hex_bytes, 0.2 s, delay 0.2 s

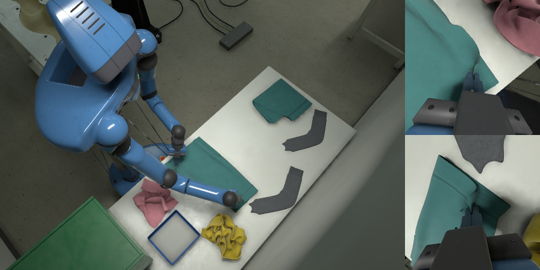R 229 1669 417, 23 94 25, -4 27 -96, 5. L -100 1666 618, -7 88 -48, -100 -9 -2, 4. Base. Camera 2513, 3 90 43, 100 -3 0

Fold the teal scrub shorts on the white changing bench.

7F68527E87E88047FD92680984A80F80380B80093D800800800
